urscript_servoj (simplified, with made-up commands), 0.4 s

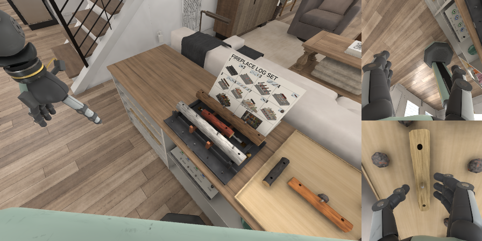R joints 90 93 -128 56 -57 21 -76, 223 -800 69, 0 0 -100, -71 71 0, 52, tips 0 -36 145, 23 33 147, 0 33 147, -23 33 147. L joints 160 62 -140 131 -84 31 -123, 376 342 383, 0 0 -100, 0 -100 0, 126, tips 0 76 145, 23 -74 147, 0 -74 147, -23 -74 147. Torso joints 749. Base. Camera 127 5 733, 60 5 -80, 8 -100 0
right: servoj([1.5678, 1.6216, -2.2356, 0.9726, -0.9915, 0.3583, -1.3248])
right: rq_move(151)
right: set_thumb([0.000, -0.036, 0.145])
right: set_index([0.023, 0.033, 0.147])
right: set_middle([0.000, 0.033, 0.147])
right: set_ring([-0.023, 0.033, 0.147])
left: servoj([2.8006, 1.0786, -2.4519, 2.2884, -1.4664, 0.5394, -2.1449])
left: rq_move(0)
left: set_thumb([0.000, 0.076, 0.145])
left: set_index([0.023, -0.074, 0.147])
left: set_middle([0.000, -0.074, 0.147])
left: set_ring([-0.023, -0.074, 0.147])
set_torso([0.749])
set_base([0.000, 0.000, 0.0000])

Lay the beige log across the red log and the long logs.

right: servoj([1.4790, 1.5637, -2.3299, 0.9581, -0.8138, 0.4518, -1.1990])
right: rq_move(163)
right: set_thumb([0.000, -0.033, 0.145])
right: set_index([0.023, 0.031, 0.147])
right: set_middle([0.000, 0.031, 0.147])
right: set_ring([-0.023, 0.031, 0.147])
set_base([0.000, 0.000, -0.0003])
